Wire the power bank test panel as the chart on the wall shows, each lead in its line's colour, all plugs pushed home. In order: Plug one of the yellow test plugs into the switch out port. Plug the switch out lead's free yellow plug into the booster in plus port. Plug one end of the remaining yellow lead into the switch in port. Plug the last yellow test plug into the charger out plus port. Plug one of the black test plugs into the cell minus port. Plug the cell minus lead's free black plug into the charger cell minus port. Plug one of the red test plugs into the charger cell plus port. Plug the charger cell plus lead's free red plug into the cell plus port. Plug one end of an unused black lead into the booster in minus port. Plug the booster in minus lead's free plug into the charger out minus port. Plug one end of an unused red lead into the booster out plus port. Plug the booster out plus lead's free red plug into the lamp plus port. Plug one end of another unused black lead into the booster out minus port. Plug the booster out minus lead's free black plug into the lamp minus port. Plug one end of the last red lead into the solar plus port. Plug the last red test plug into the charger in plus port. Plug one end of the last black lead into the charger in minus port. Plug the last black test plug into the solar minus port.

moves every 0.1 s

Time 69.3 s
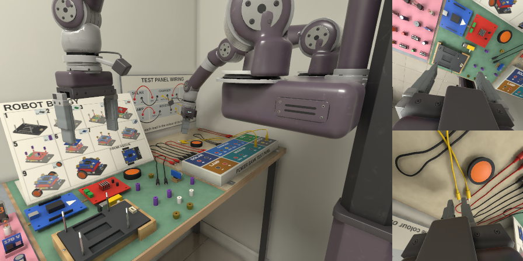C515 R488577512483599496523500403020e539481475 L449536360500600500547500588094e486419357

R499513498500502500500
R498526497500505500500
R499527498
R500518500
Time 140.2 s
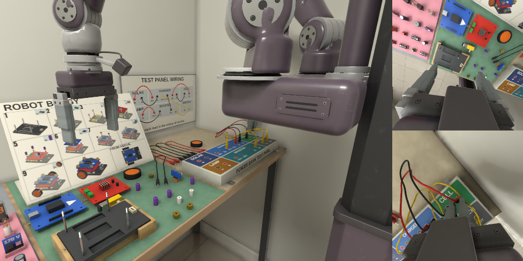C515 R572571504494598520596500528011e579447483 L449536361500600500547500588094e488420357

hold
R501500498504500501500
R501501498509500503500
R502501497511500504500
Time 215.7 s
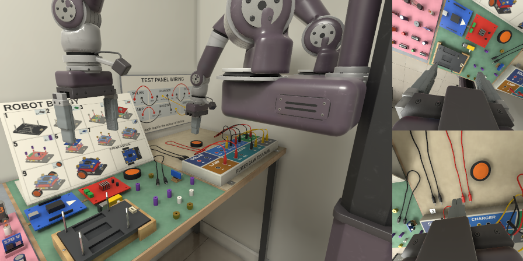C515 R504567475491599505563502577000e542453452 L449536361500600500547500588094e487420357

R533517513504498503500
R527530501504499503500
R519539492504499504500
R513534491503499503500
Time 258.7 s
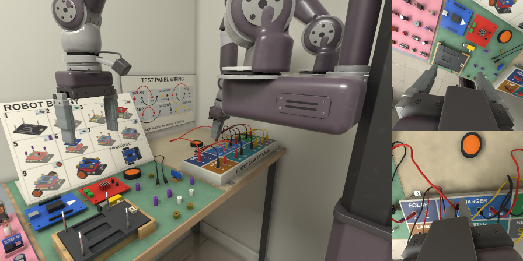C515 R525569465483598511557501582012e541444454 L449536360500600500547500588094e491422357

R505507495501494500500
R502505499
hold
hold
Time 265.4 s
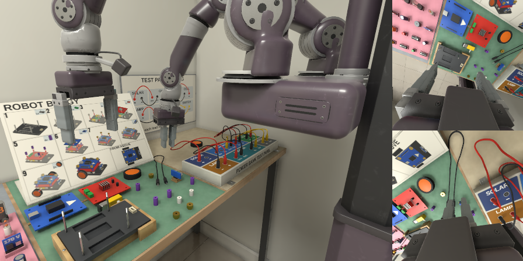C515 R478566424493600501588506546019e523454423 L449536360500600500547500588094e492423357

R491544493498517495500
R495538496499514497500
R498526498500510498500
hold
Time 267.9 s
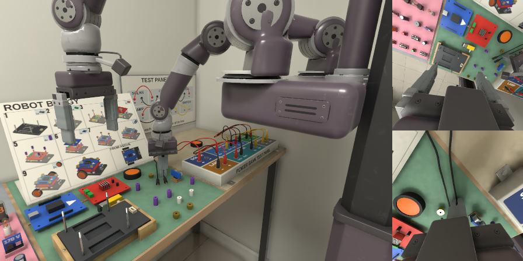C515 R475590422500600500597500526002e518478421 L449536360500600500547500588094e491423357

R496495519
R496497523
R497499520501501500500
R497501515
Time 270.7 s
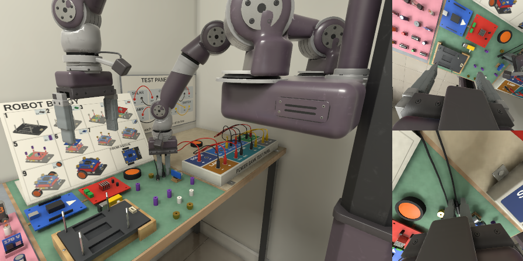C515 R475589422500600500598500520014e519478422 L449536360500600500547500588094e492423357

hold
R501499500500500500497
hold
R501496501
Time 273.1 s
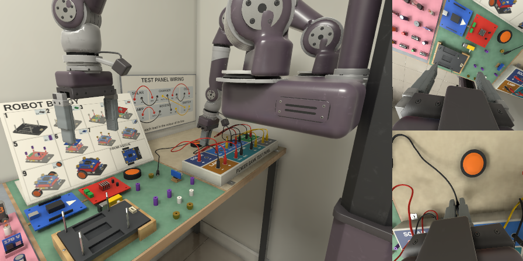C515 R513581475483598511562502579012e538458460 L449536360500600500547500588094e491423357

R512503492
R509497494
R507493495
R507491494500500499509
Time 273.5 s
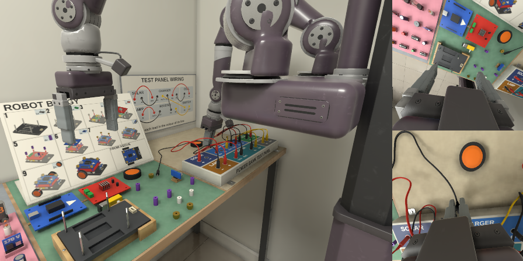C515 R516580473481598512561502579012e538457459 L449536360500600500547500588094e491423357

R509491493
R509491493
R508493494
R507494496
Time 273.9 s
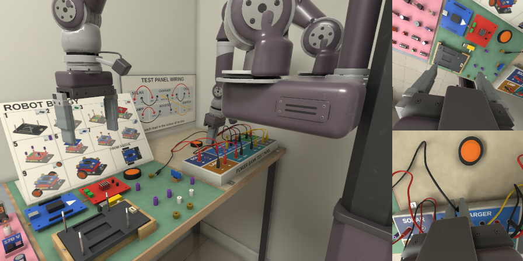C515 R520577471483598512561501579012e539453458 L449536360500600500547500588094e491423357

R506495497
R504494498
R502487499
R501480499
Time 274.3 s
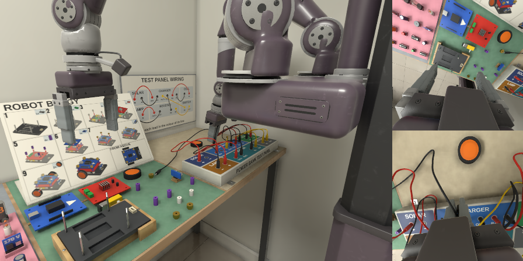C515 R520573470482598512561501579012e541450457 L449536360500600500547500588094e491423357

R507480491500497500500
R515487480500494500500
R519495473500493500500
R518500473500493500500
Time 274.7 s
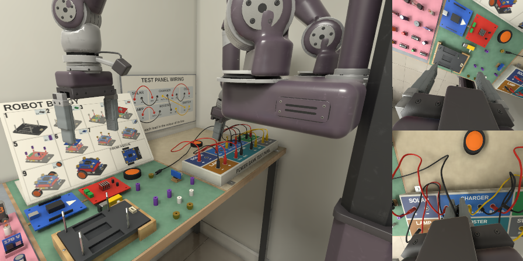C515 R526568461482598511555501584012e543444453 L449536360500600500547500588094e491423357

R513505481500493499500
R507508491500494499500
R503506497
R501502499
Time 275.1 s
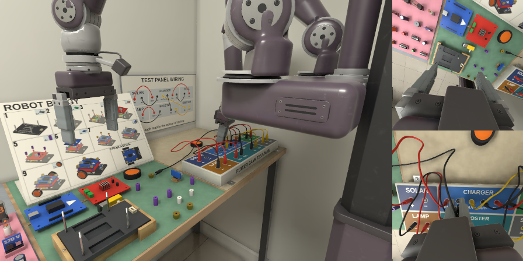C515 R529571458482598510549500587012e541446451 L449536360500600500547500588094e491423357

hold
hold
hold
hold
R498503502498499496490
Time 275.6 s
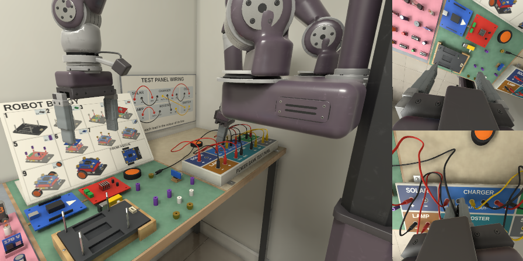C515 R529571458482598510549500587012e541446451 L449536360500600500547500588094e491423357

R496507503497499493500
R497506502497499494500
R500504500499500498500
R502504499
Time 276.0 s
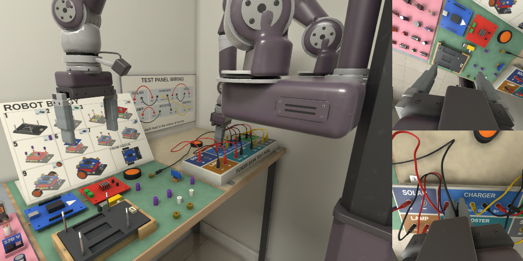C515 R527574458489599506548500588011e539448452 L449536360500600500547500588094e491423357

R502505500
R501507500
R501509500
R501512500
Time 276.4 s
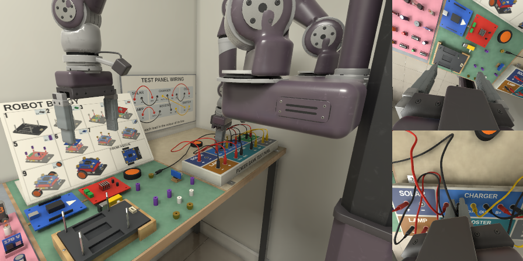C515 R527576458489599506548500588011e538451452 L449536360500600500547500588094e491423357

R502514500
R502513500
hold
R501505500
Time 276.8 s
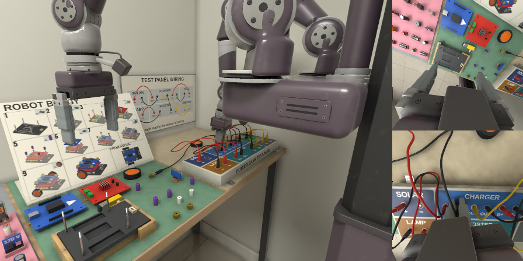C515 R527578458489599506548500588011e538452453 L449536360500600500547500588094e491423357

R501502500
hold
hold
hold
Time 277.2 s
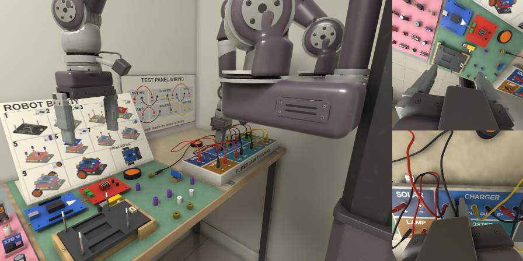C515 R527578458489599506548500588011e538452452 L449536360500600500547500588094e491423357

R501500500
R501498500
hold
hold
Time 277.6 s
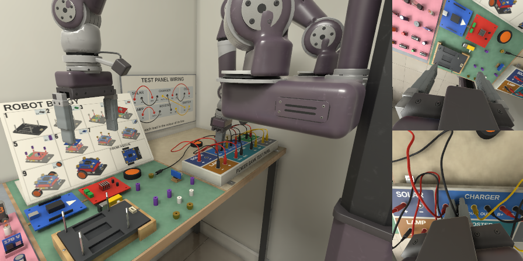C515 R527578458489599506548500588011e538452452 L449536360500600500547500588094e491423357

hold
R501498500500500500510
R501498500500500500508
hold
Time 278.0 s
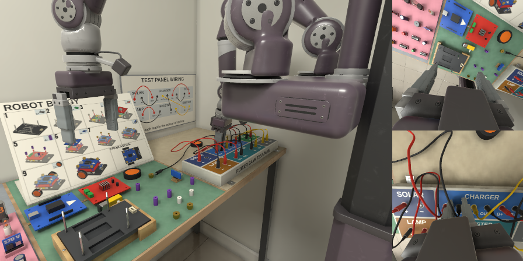C515 R527577458489599506548500588019e538452452 L449536360500600500547500588094e491423357

hold
R501494500
R501484500
R500471500
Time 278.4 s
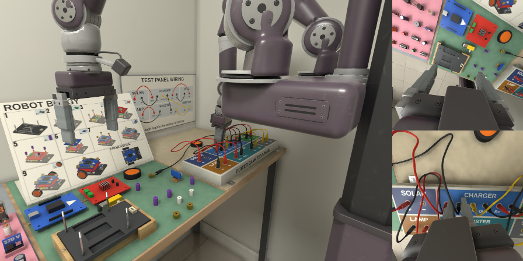C515 R527573458489599506548500588019e539449452 L449536360500600500547500588094e491423357

R497460501
R487461497498506500500
R473472488496517500500
R463486480495527500500e491494477 Le499500500
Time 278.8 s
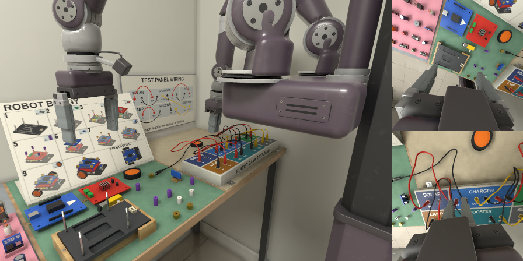C515 R519559455490599505562503578019e543436446 L449536360500600500547500588094e491423357

R459495475495533499500
R458499473495536499500
R458501472495536500500
R459501473496536500500
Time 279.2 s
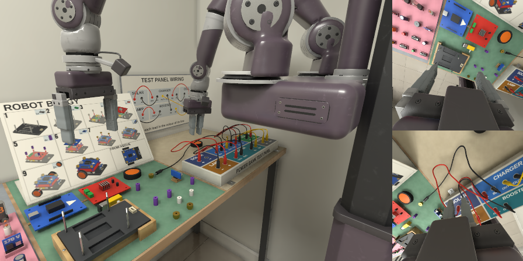C515 R501559444493600503593505537019e535439437 L449536360500600500547500588094e491423357

R459501474496536499500
R460506474496537499500
R462515475497537499500
R466525479498536499500
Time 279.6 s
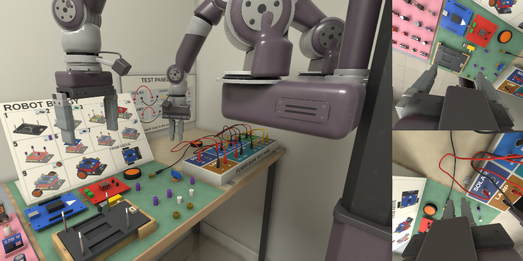C515 R484563434497600501599503484019e527448429 L449536360500600500547500588094e491423357

R472534483498536499500
R479536487499533499500
R484532490499528499500
R490521493500519500500
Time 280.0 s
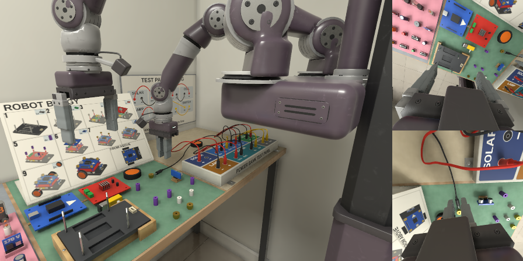C515 R475577429501600500582499443019e520466426 L449536360500600500547500588094e491423357

R496510496
R500503499500502501500
hold
hold
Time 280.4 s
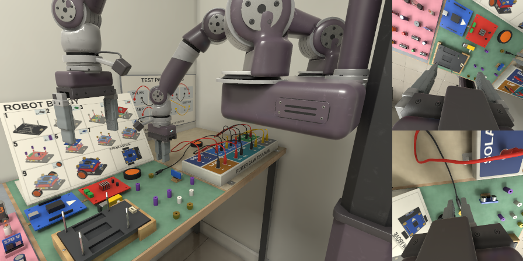C515 R474578428500600500580500440019e520469425 L449536360500600500547500588094e491423357

hold
R498513497500495501500
R495525495500491501500
R497525496500493500500
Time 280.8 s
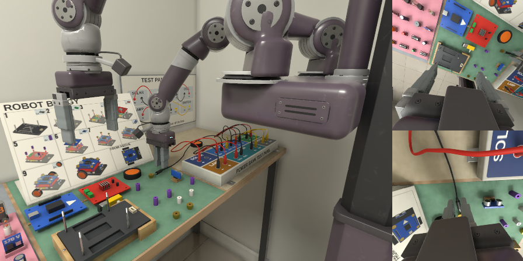C515 R472585427500600500584500446019e519475424 L449536360500600500547500588094e491423357

R499517499
R501510500
R501504500500500501497
hold
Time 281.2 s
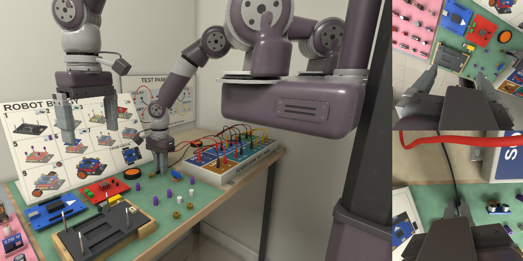C515 R472589427500600500585501447016e519481424 L449536360500600500547500588094e491423357

R502499500500500500497
hold
R501499500500500500497
hold
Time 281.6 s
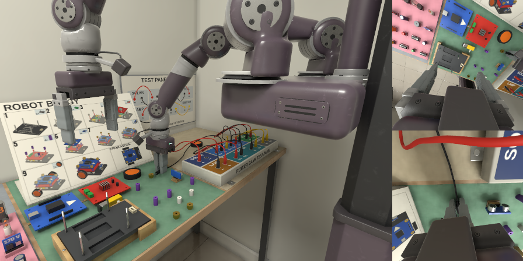C515 R472589427500600500585500447011e519481424 L449536360500600500547500588094e491423357

R501498500
R501492500
R501485501500497501500
R501481502500484502496
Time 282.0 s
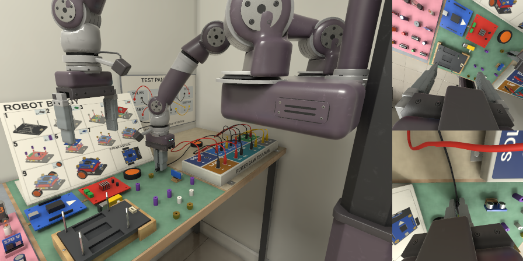C515 R472585427499600500587501451011e519478424 L449536360500600500547500588094e491423357

R502482503500472503509
R503484506501467504500
R505487510502466504500
R507491514503465504500
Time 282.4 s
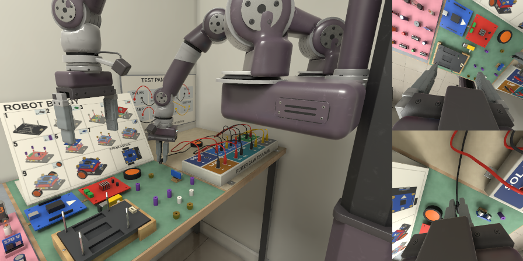C515 R473579430493600500600507498012e520469426 L449536360500600500547500588094e491423357

R509495515504465504500
R509497516504465504500
R510498515505466503500
R512500513506466503500
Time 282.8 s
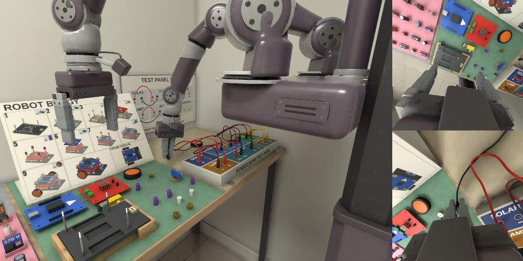C515 R477579437487599502587511547012e522465430 L449536360500600500547500588094e491423357

R513503510506466504500
R514505505507465504500
R514506500507467503500
R510505496505475502500
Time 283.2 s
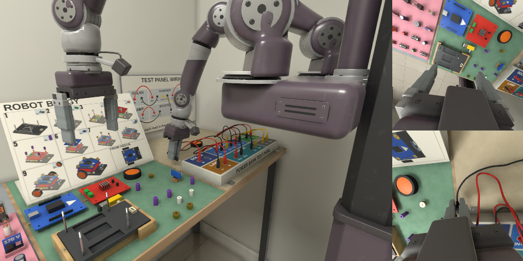C515 R482581438481598503554508583012e524463432 L449536360500600500547500588094e491423357

R507503496503484502500
R506499496502492501500
R507495496
R508492497
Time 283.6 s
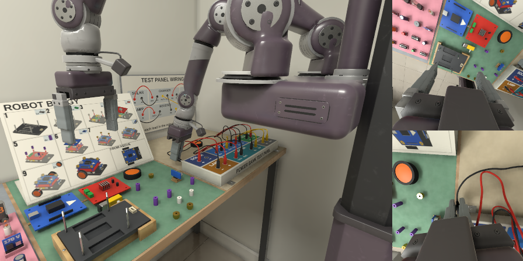C515 R484581437479598503545507589012e525462431 L449536360500600500547500588094e491423357

R509491497
R510492496499500499500
R511492496499500499509
R510492496
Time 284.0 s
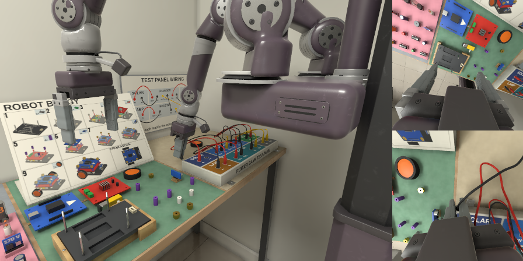C515 R488577436479598503545507589012e526458430 L449536360500600500547500588094e491423357

R508493496
R508495497
R506494497
R504487499
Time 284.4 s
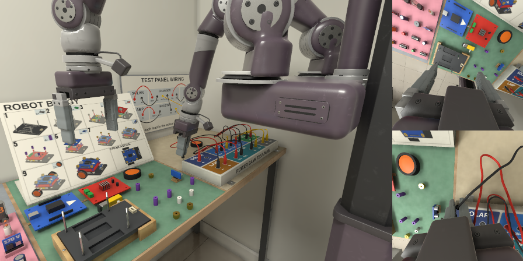C515 R490575434479598502545507589012e527455429 L449536360500600500547500588094e491423357

R502477500500499500500
R506465496501496500500
R513459494502493500500
R522466504502492499500
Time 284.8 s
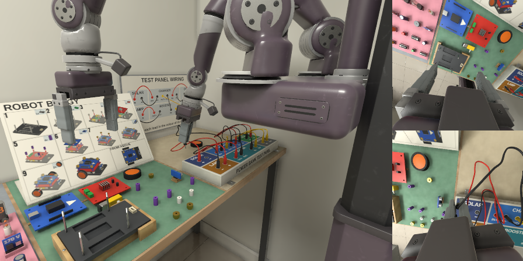C515 R493560433479598503539506592012e533443428 L449536360500600500547500588094e491423357

R528482516503491499500
R523509518503491499500
R514532514503491499500
R507534508502491499500
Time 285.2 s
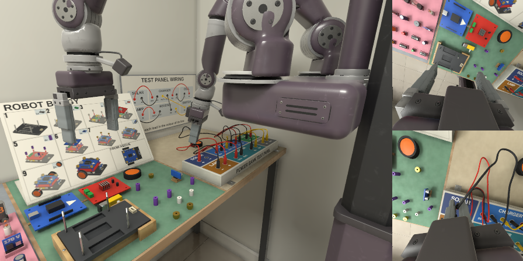C515 R501566439480598504526502596012e534443432 L449536360500600500547500588094e491423357

R503523504502492500500
R502511501502495501500
R502503500501498501500
hold
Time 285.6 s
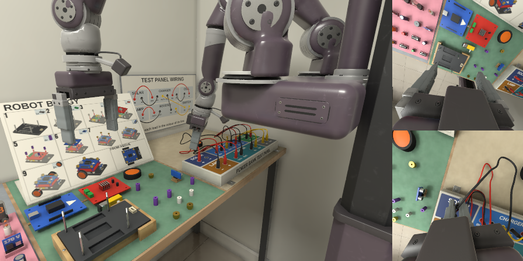C515 R502571439479598504520500598012e533449433 L449536360500600500547500588094e491423357

hold
hold
hold
hold
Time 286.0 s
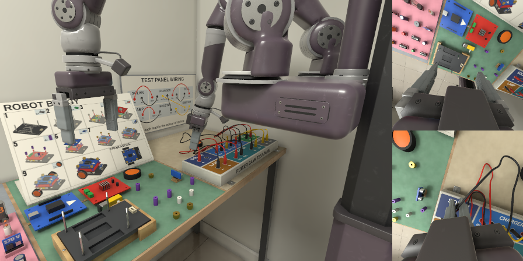C515 R501571439479598504520500598012e532449433 L449536360500600500547500588094e491423357

hold
hold
hold
hold
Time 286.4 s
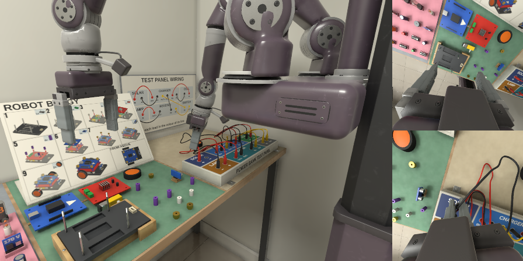C515 R501571439479598504520500598012e532449433 L449536360500600500547500588094e491423357

hold
hold
R502489500
R502478500
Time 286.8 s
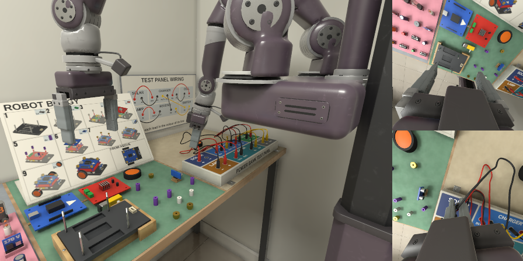C515 R502568439479598504520500598012e533447433 L449536360500600500547500588094e491423357

R501472501
R502473501
R503475501
R503479501
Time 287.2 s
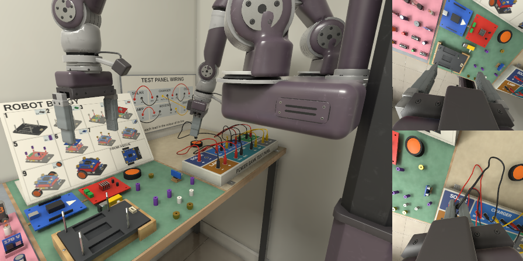C515 R502557440479598504520500598012e538438432 L449536360500600500547500588094e491423357

R501488501
R501496501
hold
hold
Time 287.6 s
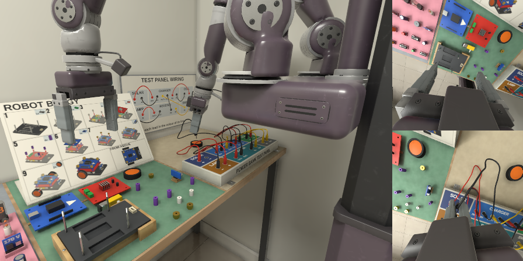C515 R502555440479598504520500598012e539435432 L449536360500600500547500588094e491423357

hold
hold
R506506500500501500500
R509514500
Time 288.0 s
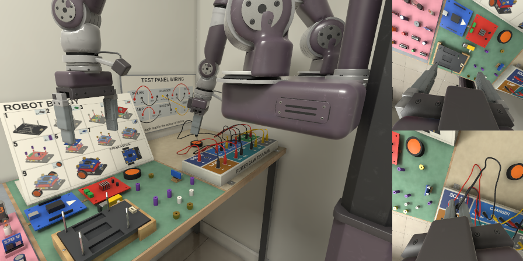C515 R503557440480598504521500598012e539436432 L449536360500600500547500588094e491423357

R507521500500501500500
R503525500e486520504
R502526500e485522504
R502523500
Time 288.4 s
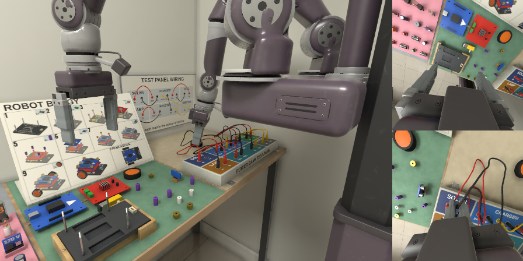C515 R504568440480598504521500598012e534444434 L449536360500600500547500588094e491422357

R502514500
R502504500
hold
hold
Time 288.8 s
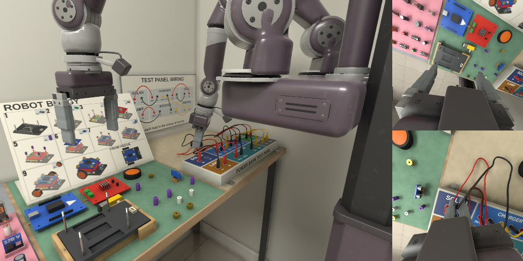C515 R504570440480598505521500598012e532447434 L449536360500600500547500588094e491422357

hold
hold
hold
hold
hold
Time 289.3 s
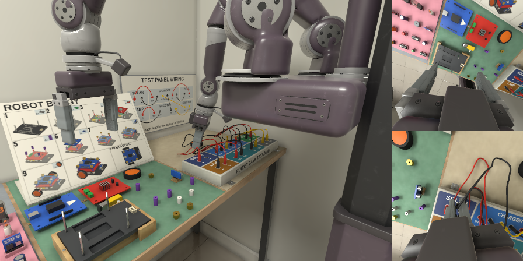C515 R504570440480598505521500598012e532447434 L449536360500600500547500588094e491422357

R502501500501500505490
R503503499502500509500
R504504499502500511500
R505503499502500511500
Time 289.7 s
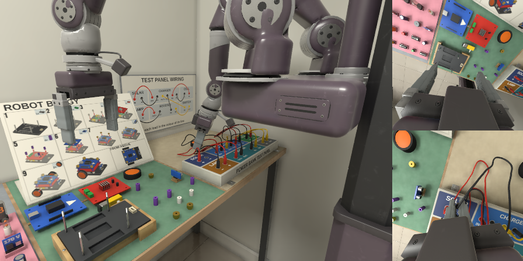C515 R505572440470595507521500598011e533449434 L449536360500600500547500588094e491422357

R510502498501500507500
R514500497
R516499497
R516500497
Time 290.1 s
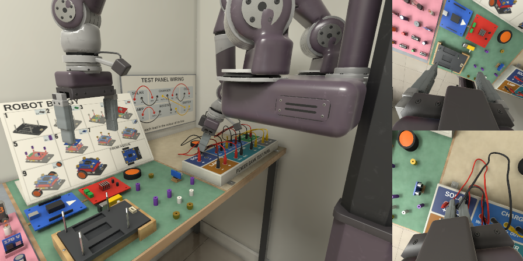C515 R509572439464593508522500598011e534450434 L449536360500600500547500588094e491423357

R512500497
R508500498
hold
hold
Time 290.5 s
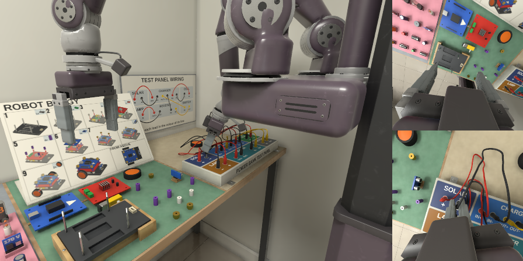C515 R512573438464593508521500598011e535450433 L449536360500600500547500588094e491423357

R501500500
R501502500
R502504500
R502504500
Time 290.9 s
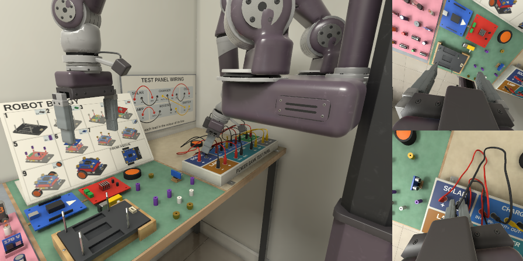C515 R512574438464593508521500598011e534451434 L449536360500600500547500588094e491423357

R502503500
hold
hold
R502505500
R502509500
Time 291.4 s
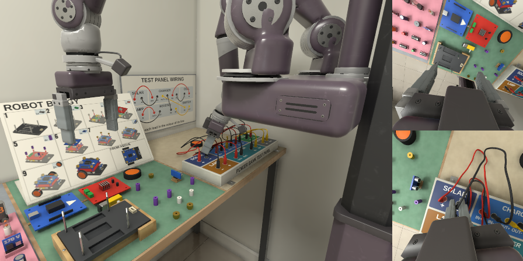C515 R512575438464593508521500598011e534452434 L449536360500600500547500588094e491423357

R502512500
R502514500
R502514500
R502509500
